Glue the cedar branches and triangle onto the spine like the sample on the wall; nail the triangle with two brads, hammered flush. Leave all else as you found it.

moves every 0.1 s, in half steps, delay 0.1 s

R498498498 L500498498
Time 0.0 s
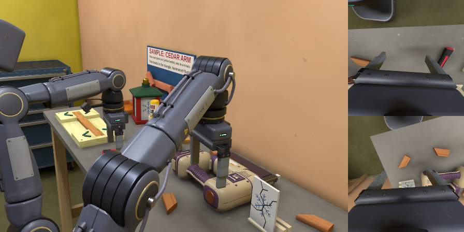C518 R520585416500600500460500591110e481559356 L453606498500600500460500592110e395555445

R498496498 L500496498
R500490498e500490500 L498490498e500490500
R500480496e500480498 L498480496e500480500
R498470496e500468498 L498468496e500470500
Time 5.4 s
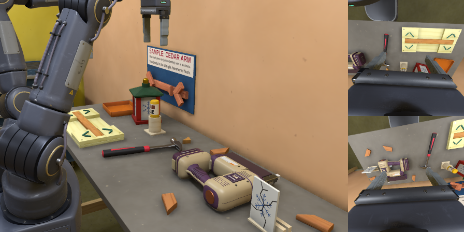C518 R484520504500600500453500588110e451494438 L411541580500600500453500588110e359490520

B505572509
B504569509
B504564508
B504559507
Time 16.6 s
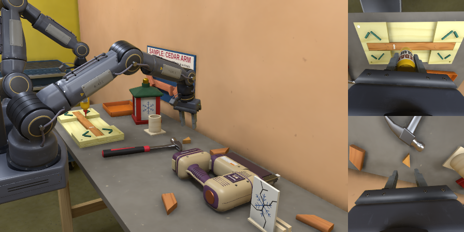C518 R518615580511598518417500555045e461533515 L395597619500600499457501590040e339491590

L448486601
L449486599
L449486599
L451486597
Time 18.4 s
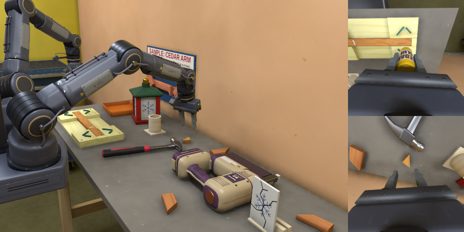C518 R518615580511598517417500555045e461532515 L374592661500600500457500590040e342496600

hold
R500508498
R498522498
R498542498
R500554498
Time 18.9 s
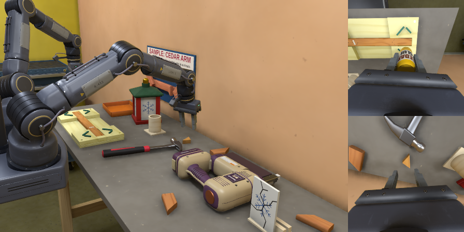C518 R518617580511598517417500555045e461533516 L374592661500600500457500590040e342496600

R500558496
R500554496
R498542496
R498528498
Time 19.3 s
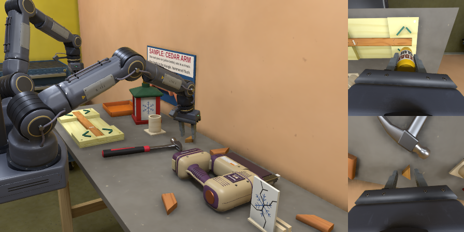C518 R518629580511598517417500555045e463539517 L374592661500600500457500590040e342496600

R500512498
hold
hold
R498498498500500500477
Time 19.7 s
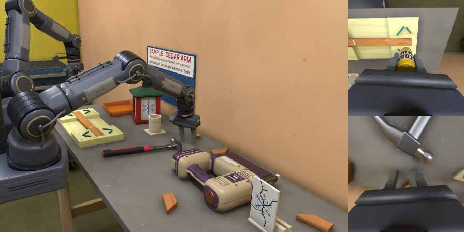C518 R518633580511598517417500555045e463541518 L374592661500600500457500590040e342496600

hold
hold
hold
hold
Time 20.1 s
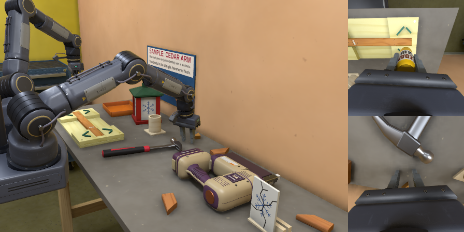C518 R518633580511598517417500555027e463541518 L374592661500600500457500590040e342496600

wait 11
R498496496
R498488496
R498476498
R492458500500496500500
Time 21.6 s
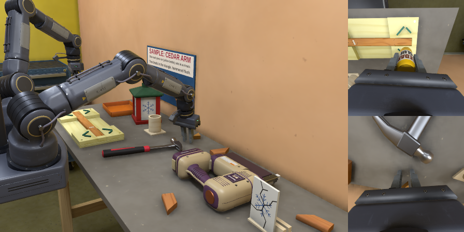C518 R518632580511598517417500555022e463540518 L374592661500600500457500590040e342496600

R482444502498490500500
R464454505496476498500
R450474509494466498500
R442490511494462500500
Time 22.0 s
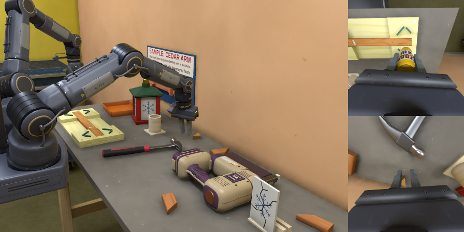C518 R515623581511598517412501548022e461534516 L374592661500600500457500590040e342496600

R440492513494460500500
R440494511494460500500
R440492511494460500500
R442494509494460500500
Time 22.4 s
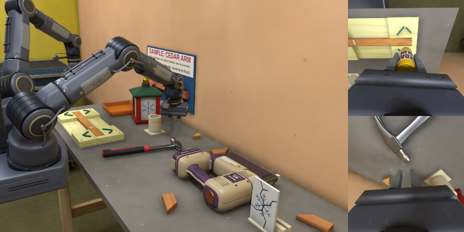C518 R503621584507599515403503522022e458530517 L374592661500600500457500590040e342496600

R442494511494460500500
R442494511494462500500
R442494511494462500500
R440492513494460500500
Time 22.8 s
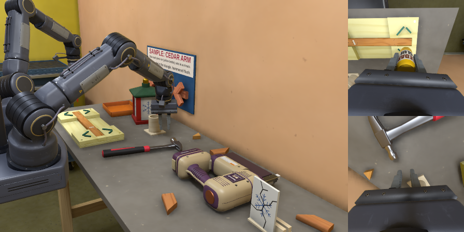C518 R491621586503599512400504494022e455527518 L374592661500600500457500590040e342496600

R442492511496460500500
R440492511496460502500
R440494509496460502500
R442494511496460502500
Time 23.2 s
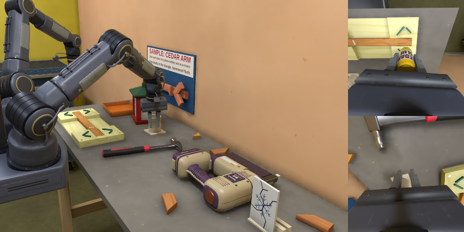C518 R479619589500600509406503466022e452525519 L374592661500600500457500590040e342496600

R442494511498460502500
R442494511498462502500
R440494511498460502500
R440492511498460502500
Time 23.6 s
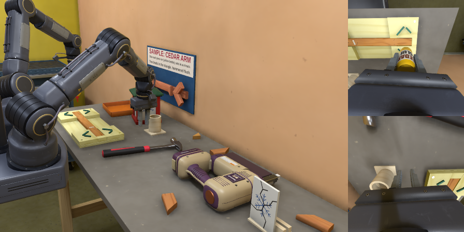C518 R467618592497600506420501441022e450524521 L374592661500600500457500590040e342496600

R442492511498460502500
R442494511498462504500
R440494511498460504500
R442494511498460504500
